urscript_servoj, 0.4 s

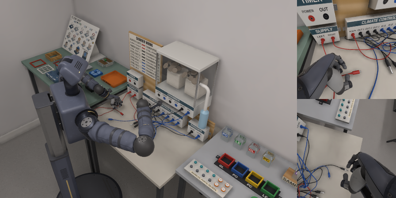R joints 112 63 -106 132 -88 83 -16, 414 -201 1030, 18 60 -78, 0 -79 -61, 9, tips 18 30 106, 18 64 108, 7 43 74, -10 40 66, -22 39 60. L joints 74 82 -115 129 -162 37 -62, 409 263 845, 6 -51 -86, -92 -36 14, 9, tips 18 -30 106, 18 -64 108, 6 -44 75, -10 -40 66, -21 -39 60. Torso joints 703. Base. Camera -143 -1208 2133, 39 69 -61, 88 -48 1
servoj([1.9604, 1.1030, -1.8554, 2.3022, -1.5278, 1.4450, -0.2817]) # right
rq_move(231) # right
set_thumb([0.018, 0.030, 0.106]) # right
set_index([0.018, 0.064, 0.108]) # right
set_middle([0.007, 0.043, 0.074]) # right
set_ring([-0.010, 0.040, 0.066]) # right
set_little([-0.022, 0.039, 0.060]) # right
servoj([1.2913, 1.4246, -2.0042, 2.2600, -2.8359, 0.6393, -1.0737]) # left
rq_move(232) # left
set_thumb([0.018, -0.030, 0.106]) # left
set_index([0.018, -0.064, 0.108]) # left
set_middle([0.006, -0.044, 0.075]) # left
set_ring([-0.010, -0.040, 0.066]) # left
set_little([-0.021, -0.039, 0.060]) # left
set_torso([0.703])
set_base([0.000, 0.000, 0.0000])

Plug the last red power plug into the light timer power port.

servoj([1.9577, 1.1032, -1.8574, 2.3026, -1.5313, 1.4428, -0.2814]) # right
rq_move(230) # right
set_thumb([0.017, 0.030, 0.106]) # right
set_index([0.017, 0.064, 0.108]) # right
set_little([-0.021, 0.039, 0.059]) # right
servoj([0.7829, 1.4456, -1.4878, 2.2505, -2.8655, 0.6130, -1.1693]) # left
set_thumb([0.018, -0.030, 0.107]) # left
set_torso([0.704])
set_base([0.000, 0.000, -0.0005])
